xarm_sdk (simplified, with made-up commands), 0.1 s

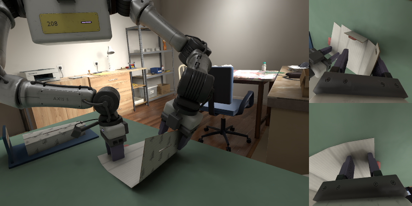R 376 93 13, 0 0 -100, -96 -26 0, 37. L 452 262 69, -34 -24 -91, 74 53 -42, 60. Base. Camera 918 95 316, -93 24 -27, 27 96 -8
right.set_servo_cartesian([375.6, 92.7, 13.3, -179.9, 0.0, -74.7])
right.set_gripper_position(339)
left.set_servo_cartesian([452.3, 262.0, 68.7, -155.2, 0.0, 125.8])
left.set_gripper_position(545)
base.move(0.0, 0.0, 0.0)

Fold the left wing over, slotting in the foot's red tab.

right.set_servo_cartesian([374.5, 92.2, 8.3, -179.9, 0.1, -75.0])
left.set_servo_cartesian([441.1, 255.0, 74.5, -157.4, 0.0, 125.8])
left.set_gripper_position(543)
base.move(-0.2, -0.2, 0.0)
